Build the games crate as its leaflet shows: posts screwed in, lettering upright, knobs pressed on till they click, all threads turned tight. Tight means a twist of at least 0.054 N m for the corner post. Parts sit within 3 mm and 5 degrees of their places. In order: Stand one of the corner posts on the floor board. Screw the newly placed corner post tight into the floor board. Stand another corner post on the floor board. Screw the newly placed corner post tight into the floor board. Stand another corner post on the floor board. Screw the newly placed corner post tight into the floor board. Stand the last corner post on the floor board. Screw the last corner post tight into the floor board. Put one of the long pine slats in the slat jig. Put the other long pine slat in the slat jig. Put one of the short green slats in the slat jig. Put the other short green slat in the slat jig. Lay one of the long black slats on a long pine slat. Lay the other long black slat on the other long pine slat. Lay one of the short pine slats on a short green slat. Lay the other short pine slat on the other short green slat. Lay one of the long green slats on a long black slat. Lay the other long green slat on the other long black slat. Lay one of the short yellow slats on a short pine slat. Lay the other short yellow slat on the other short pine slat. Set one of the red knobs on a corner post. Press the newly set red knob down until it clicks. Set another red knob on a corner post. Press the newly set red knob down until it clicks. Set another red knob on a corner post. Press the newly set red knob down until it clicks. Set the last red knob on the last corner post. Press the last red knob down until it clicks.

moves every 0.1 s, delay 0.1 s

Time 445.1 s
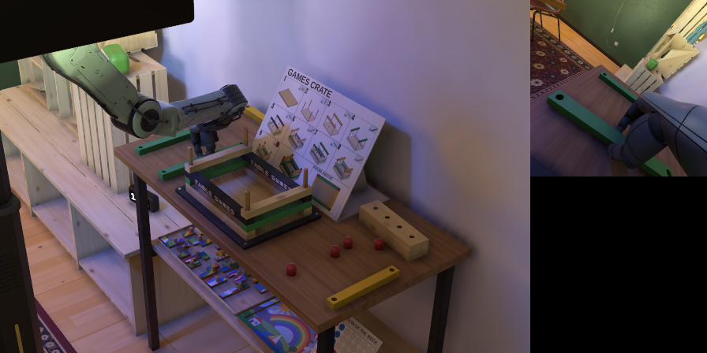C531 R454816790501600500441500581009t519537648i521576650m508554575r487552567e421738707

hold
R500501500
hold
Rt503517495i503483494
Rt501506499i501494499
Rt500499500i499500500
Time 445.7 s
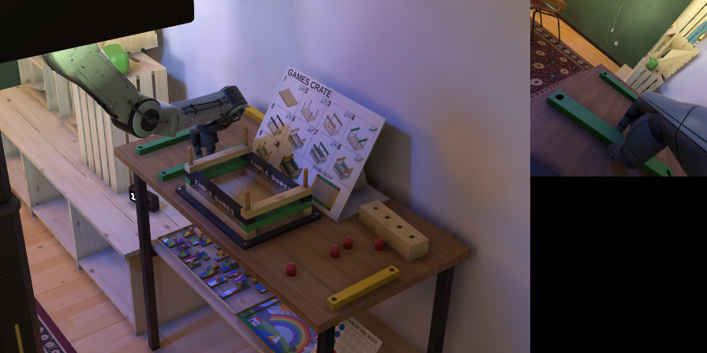C531 R454816791501600500441500581009t519537648i521576650m508555575r487552567e421738707

Ri499500500
Rt500499500i500500499
Ri500501500
Rt500498500i500503500
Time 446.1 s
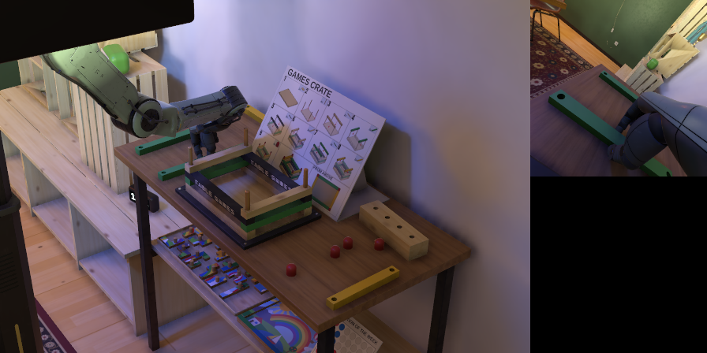C531 R454816791501600500441500581012t519534649i520577650m508555575r487552567e421738707

Rt500494500i499507500m500498503r500499504
Rt500494500m500500505r500497507
Rt500496500i499503500m500499510r500497509
Rm500499509r500498507
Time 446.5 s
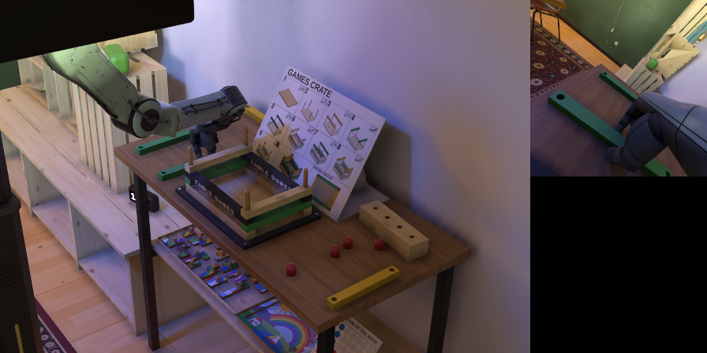C531 R454816791501600500441500581020t519529649i520584650m508553578r487550571e421738707

Rm500498505r500500505
Rm499500504r500500503
hold
Rr500500501
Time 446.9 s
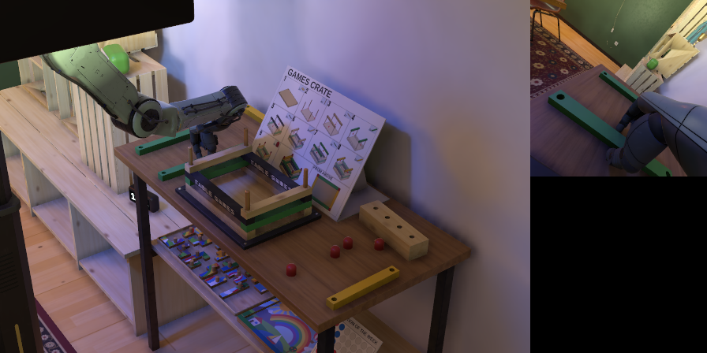C531 R454816791501600500441500581020t519528649i520584650m508552587r487548579e421738707

hold
Rm500500501
hold
R500502500
hold
R500502499
hold
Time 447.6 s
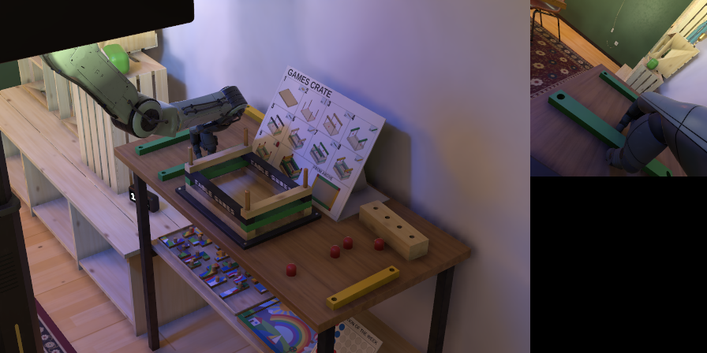C531 R454817791501600500441500581021t519528649i520584650m508552589r487548579e421738707

hold
hold
Rt501504500i501494500
Rt500505500i501493500
Rt500505500i501493500
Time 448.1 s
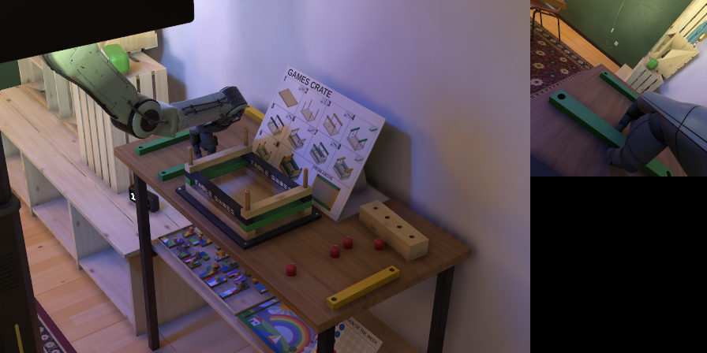C531 R454817790501600500441500581017t519530649i520582651m508552589r487548579e421738706

Rt500504500i501493500
Rt500504500i501493500
Rt500504500i500498499
R501502500t501507498i501490497m500500499r500500499
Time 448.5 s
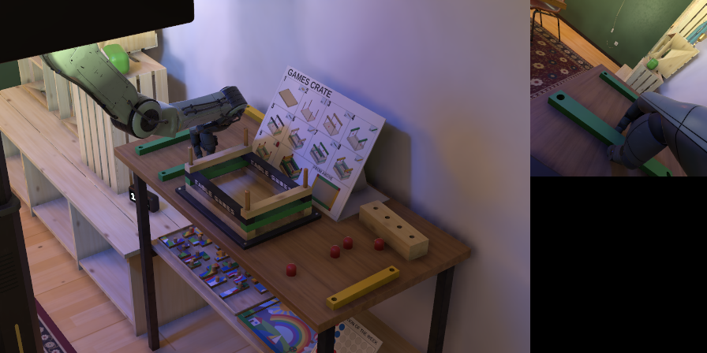C531 R454817790501600500441500581011t519534649i521576651m508552589r487548579e421738706

Rt502516495i503482494m500500496r500500497
Rt502522492i504475491r500500496
Rt502522493m500500496
Rt502522493m500500496r500500497
Rm500500496r500500497
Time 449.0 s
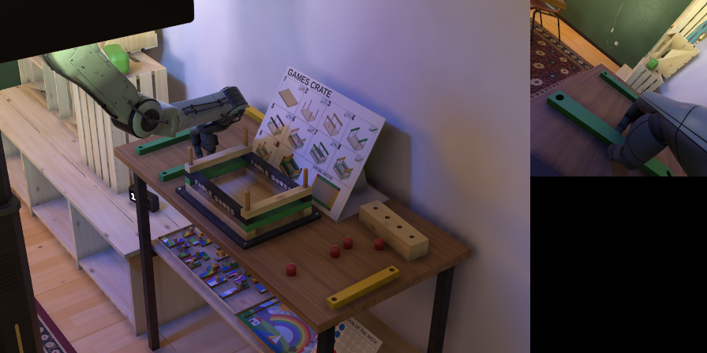C531 R454817790501600500441500581008t519536648i521574650m508552585r487548576e421738706

Rm500500496r500500497
Rm500500496r500501497
hold
R500495500m500500497r500501497
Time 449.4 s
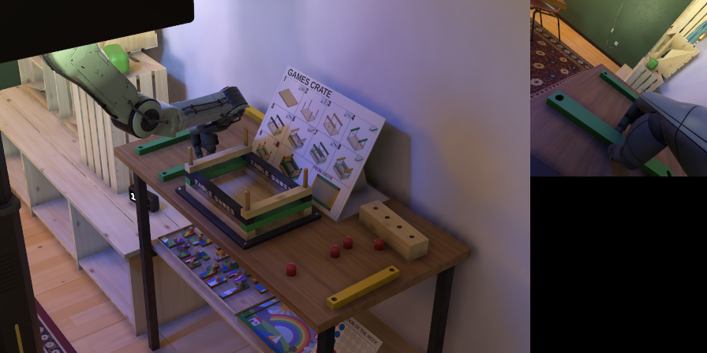C531 R454817790501600500441500581009t519535648i521574650m508553580r487549572e421738706

R500484500
R501470500m500501497r500501497
R502458499
R504452497500502500500
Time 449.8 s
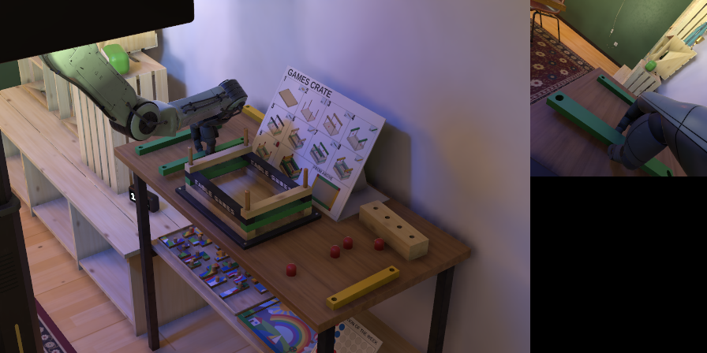C531 R454809790501600500441500581009t519535648i521574650m508553577r487550569e420739705

R507452496500505501500r500501499
R509458494500510501500
R511465492499515501500
R513471491499518501500
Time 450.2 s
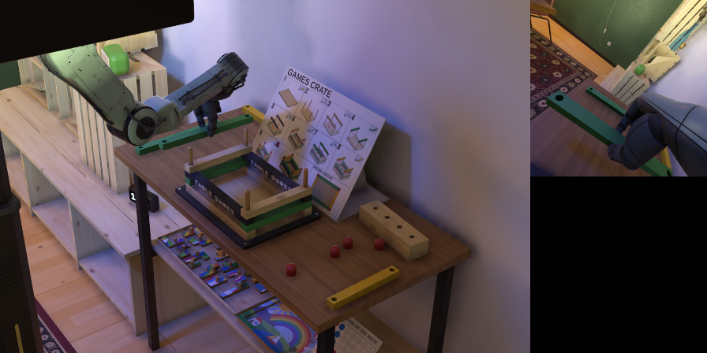C531 R457788788501600501448500586009t519536648i521574650m508554576r487551567e419741702

R515474490500519500500
R516478488500519500500
R519481487500519500500
R521485486499519500500
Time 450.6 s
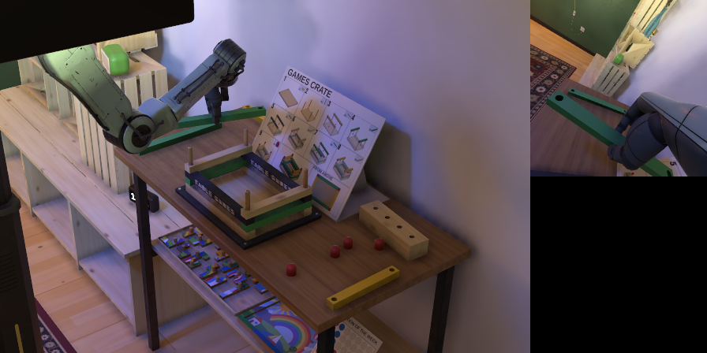C531 R463776784501600501475500597009t519536648i521574650m508554576r487551567e417744697

R521488485499518500500
R523490484500518500500
R523493484500519500500
R523496484500519500500
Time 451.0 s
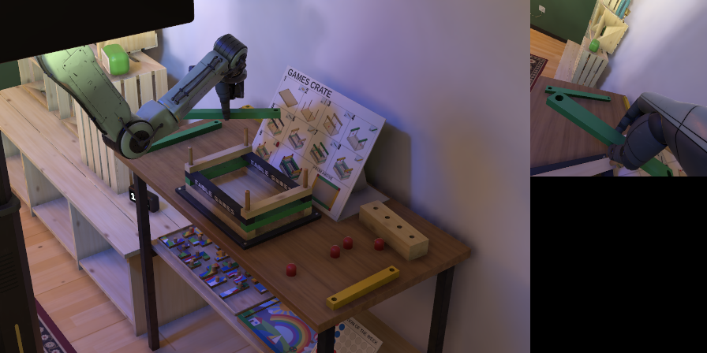C531 R473770777500600500503500600009t519536648i521574650m508554576r487551567e417745693

R524499484500518499500
R524501483500518499500
R524502483500519500500
R524503483499519500500
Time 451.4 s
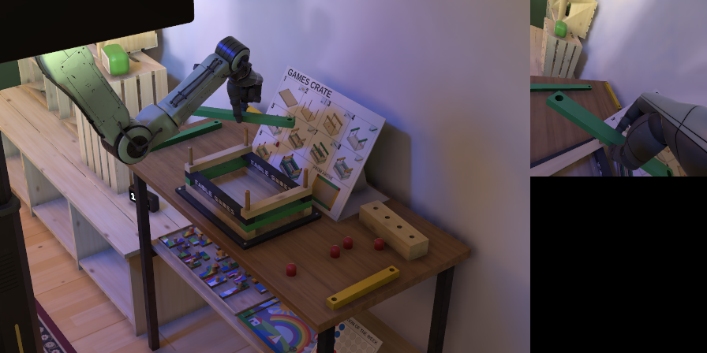C531 R484769770500600500532500595009t519536648i521574650m508554576r487551567e417747690

R525504483499519499500
R525505483500519499500
R525507482500519499500
R525508482500518499500
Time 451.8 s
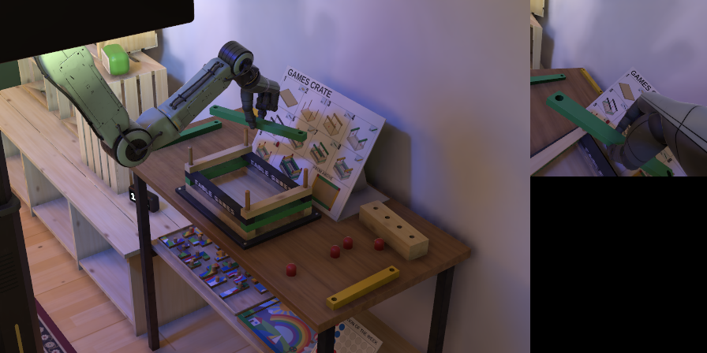C531 R495770762500600500558500581009t519536648i521574650m508554576r487551567e417747688

R525507483500517499500
R522506485499515500500
R517505489499511500500
R510504493500507499500
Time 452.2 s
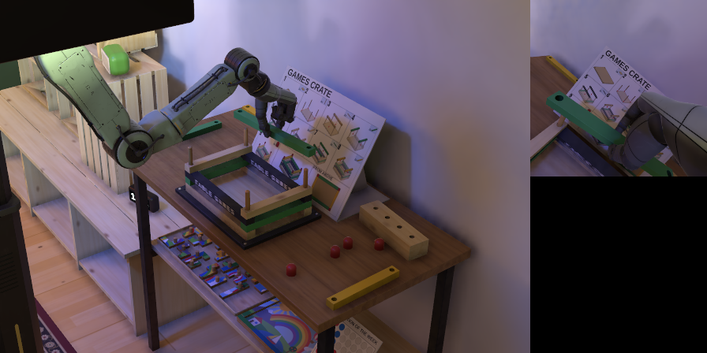C531 R505773754500600500577500564009t519536648i521574650m508554576r487551567e418747687

hold
hold
hold
hold
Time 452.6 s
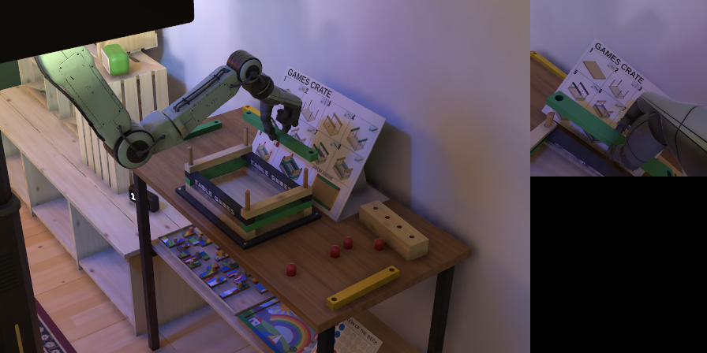C531 R508773752500600500581500559009t519536648i521574650m508554576r487551567e418747686

R496506497500501500500
R493510493
R493512494500501499500
R496512497500501499500
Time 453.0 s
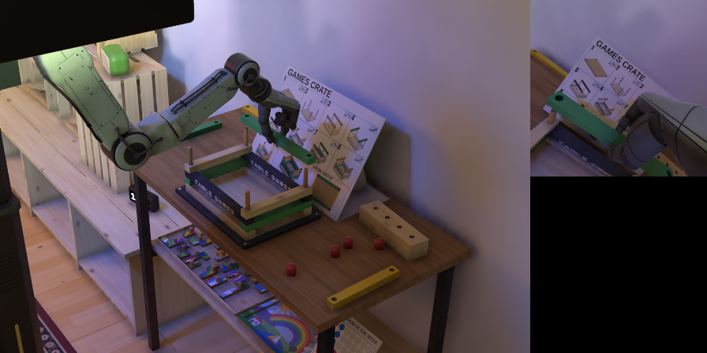C531 R506776751500600500581500558009t519536648i521574650m508554576r487551567e416748685

R498512499
R500510500
hold
Rt504523493i504477492
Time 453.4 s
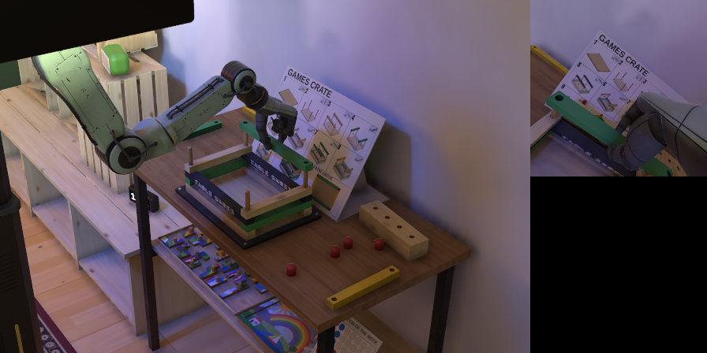C531 R505780750501600500582499557009t519536648i521574650m508554576r487551567e414749683

R500501499
hold
hold
hold
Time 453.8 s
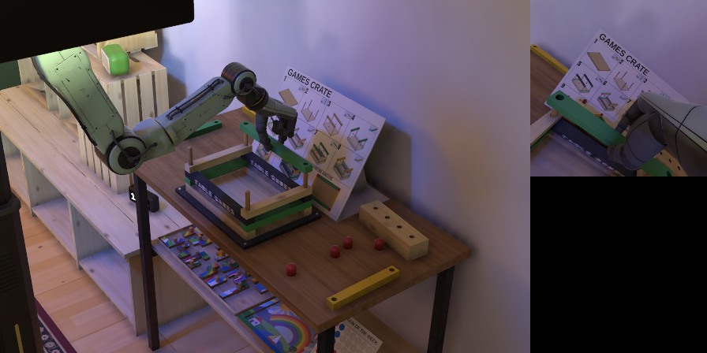C531 R505781750501600500582499557009t520535648i521574650m508554576r487551567e414749683

R500509501
R499517501
R499523500
R500525500
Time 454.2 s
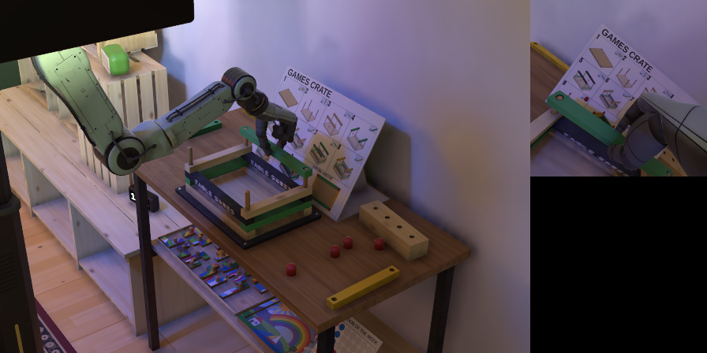C531 R505785750501600500582499557009t520535648i521574650m508554576r487551567e413750683

R500521501
R499518500
R500516500
hold
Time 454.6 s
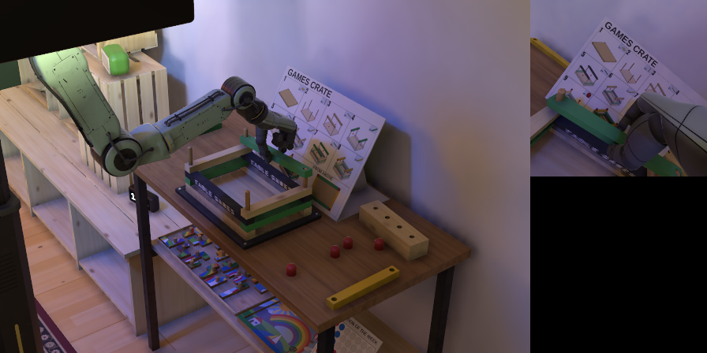C531 R505790750502600501582498557009t520535648i521574650m508554576r487551567e412750682

hold
hold
Rt501518494i502486495
hold
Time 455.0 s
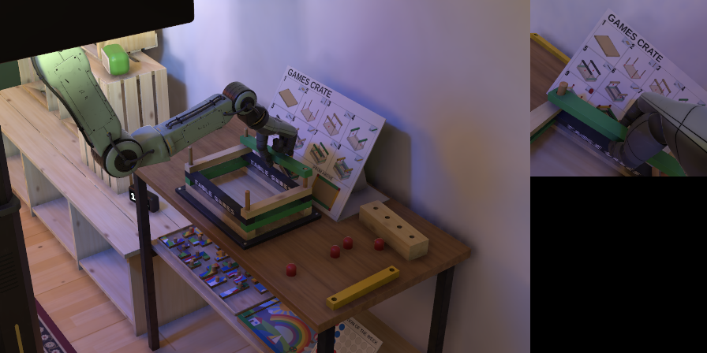C531 R505794750501600500582499557000t521541647i522566648m508554575r487551567e412750682

R500497501
hold
hold
hold
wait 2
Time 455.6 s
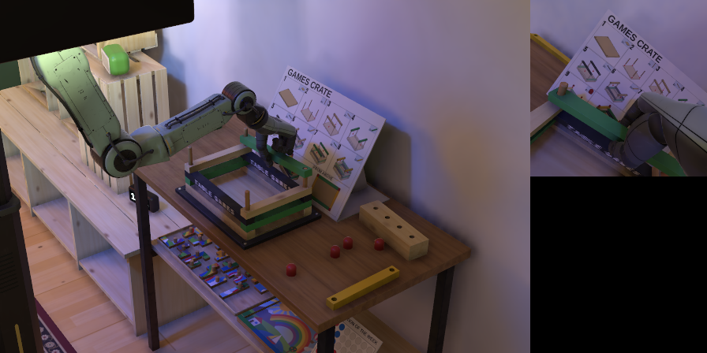C531 R505794750501600500582499557000t520541647i522567648m508554575r487551567e411750682

hold
hold
hold
hold
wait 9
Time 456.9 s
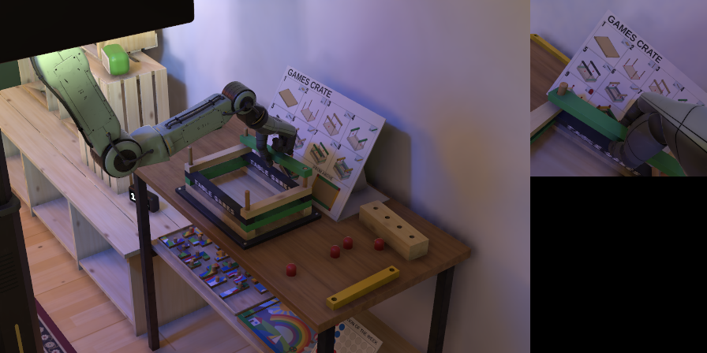C531 R505794750501600500582499557000t520541647i522566648m508554575r487551567e411750682

hold
hold
hold
hold
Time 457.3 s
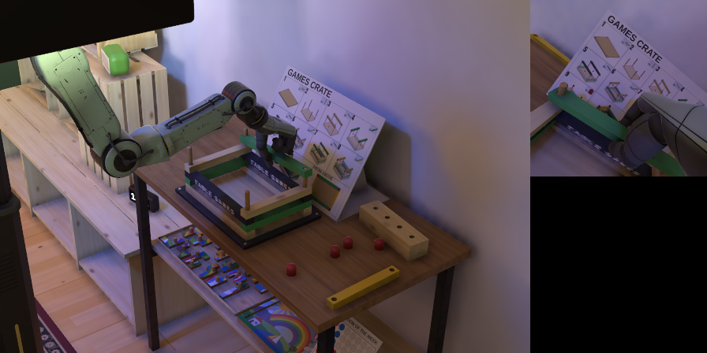C531 R505794750501600500582499557000t520541647i522566648m508554575r487551567e411750682

hold
R500501500
Rt502519493i502487495
hold
hold
R500501500
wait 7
Rt502517494
Rt501508497i501494498
Rt500499500i500499500
Ri500501500
hold
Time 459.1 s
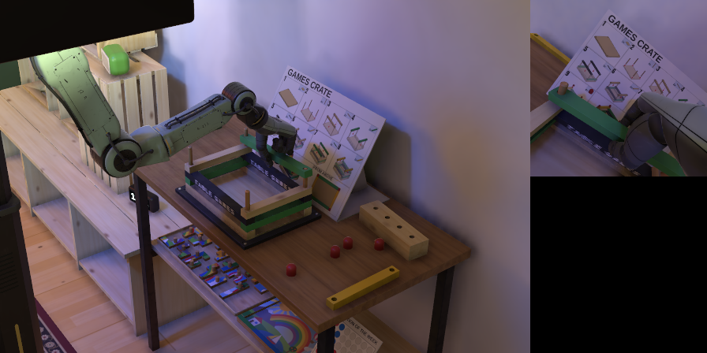C531 R505794750502600500582499557002t521540647i522567649m508554575r487551567e411750682

Rt500500499
Rt500499500i500501500
Rt500495500i499506500m500500502r500499501
Rt500489501i498514500m500499507r500498506
Rt499488501i497516501m500497509
Rt499493501i498510501m500499511r500499507
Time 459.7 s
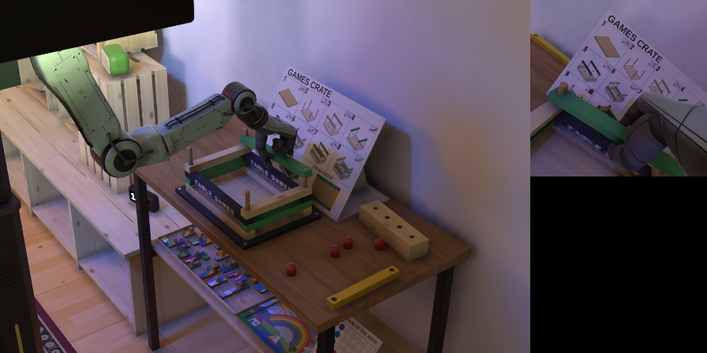C531 R505794750501600500582499557011t520534647i521575649m508553578r487550569e411750682

Rm500501510r500499507
Ri500501500m499503510r500499506
Rm499502509
Rm499502508
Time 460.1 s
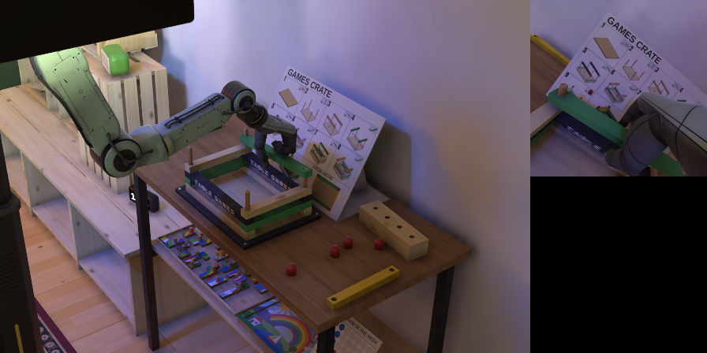C531 R505793750502600500582498557022t519527648i520585650m508552588r487548578e411750682

Rm500502506
hold
Rt500499500i500501500m500502504
R501501500t500502500i500498500m500501500
R501491500t500503500i500497500m500501498
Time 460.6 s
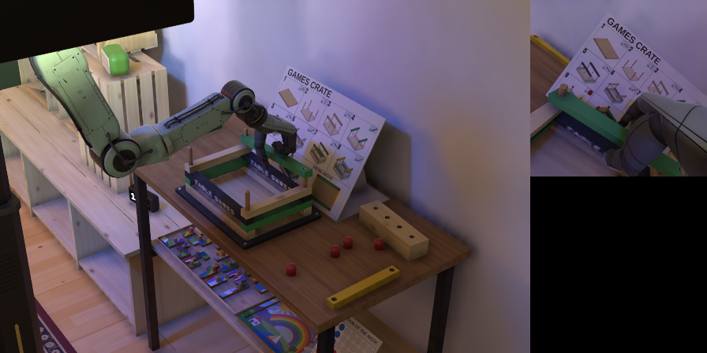C531 R505793750502600500582498557023t520527648i520586650m508552591r487548579e411750682

R501481501t501511498i501490498m500499496r500501497
R500475501t501518496i502482496m500499496r500500496
R502472499t500497501i500501501m500500501r500500501
R506468496m500501501
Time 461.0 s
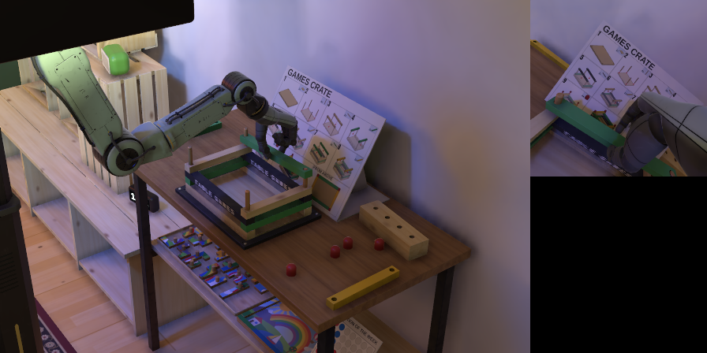C531 R505786750501600500582499557010t520535647i521576648m508552588r487549577e413750683

R516475487t499490502i498510502
R530488477
R537499471500499501500
R537505470499499501500
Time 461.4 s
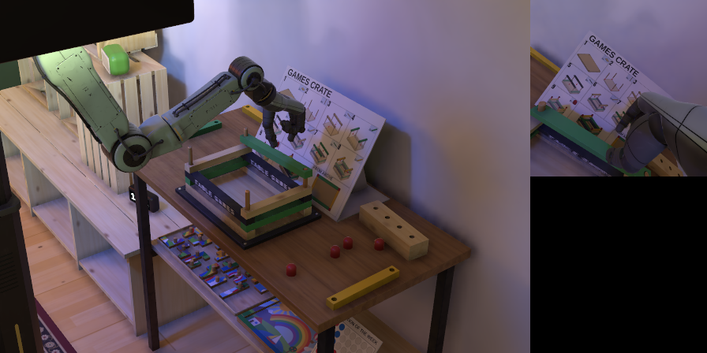C531 R512775745502600500582499557020t520528649i520584650m508553589r487549579e419747683

R530508476499499501500
R521508484500499501500
R511506491
hold
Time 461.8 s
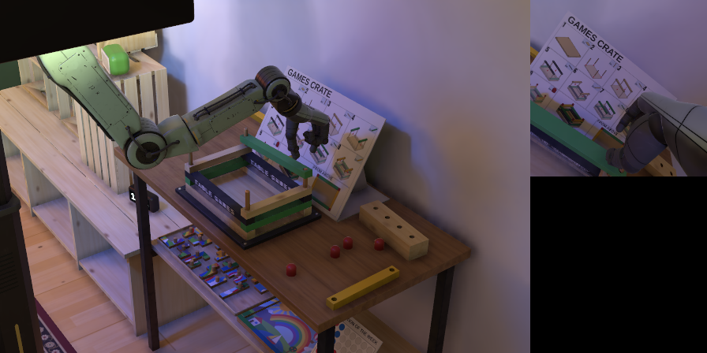C531 R526777734499600500581501559021t519528649i520584650m508553589r487549579e428744681

R500501499
hold
hold
R500504500
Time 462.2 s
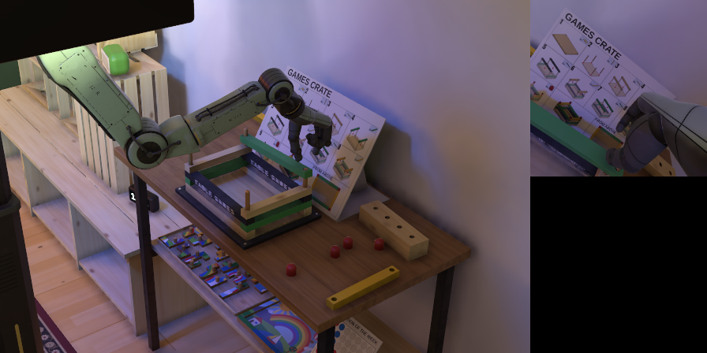C531 R527778733499600500581501559021t519528649i520584650m508553589r487549579e428744681

R500508500
R500508500
hold
hold
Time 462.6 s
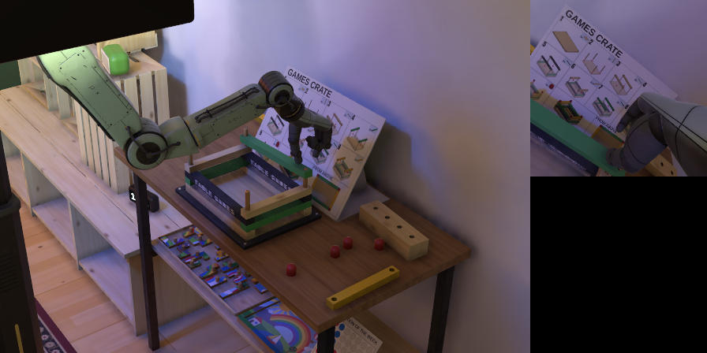C531 R527780733499600500581501559021t519528649i520584650m508553589r487549579e428744681

hold
R500503500
R500505500
R500506500
R500506500
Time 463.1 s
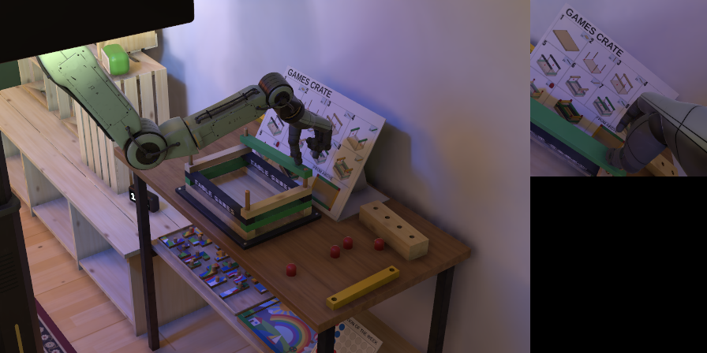C531 R527781733499600499581501559021t519528649i520584650m508553589r487549579e428744681

R500507500
R500507500
R500507500
R500506500
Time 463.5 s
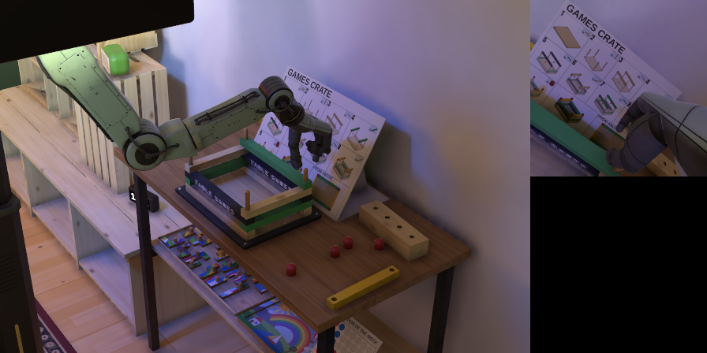C531 R527783733499600500581501559021t519528649i520584650m508553589r487549579e427744680

R500506500
R500506500
R500506500
R500507500
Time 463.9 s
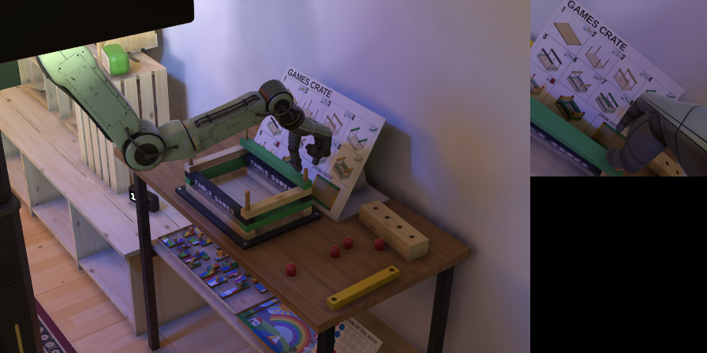C531 R527786733499600500581501559021t519528649i520584650m508553589r487549579e427745680

R500507500
R500506500
R500506500
R500507500
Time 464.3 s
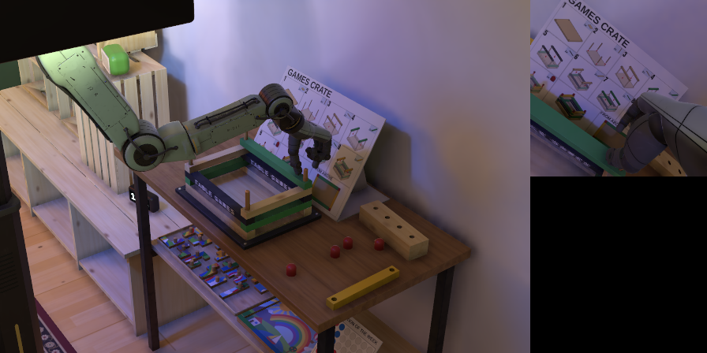C531 R527788733499600500581501559021t519528649i520584650m508553589r487549579e426745680

hold
R500507500t500501500
hold
hold
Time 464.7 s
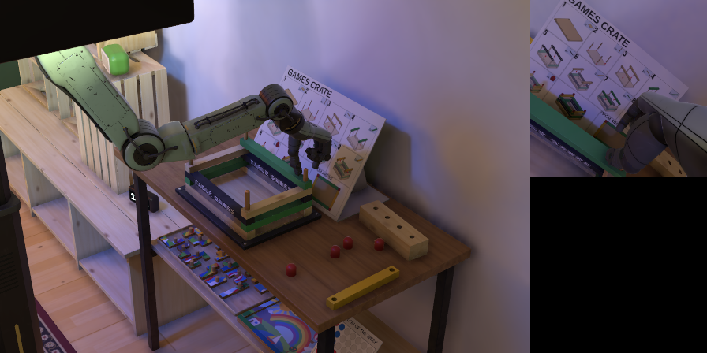C531 R527788733499600500581501559021t519528649i520584650m508553589r487549579e427745680

R499506500
R499500500
R500492500
R501483501
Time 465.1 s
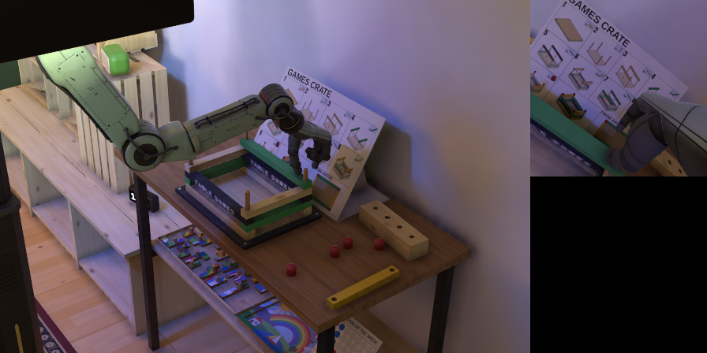C531 R526788733499600499581501559020t519529649i520584650m508553589r487549579e427745680

R500478500
R499481500
R500487500
R501494500
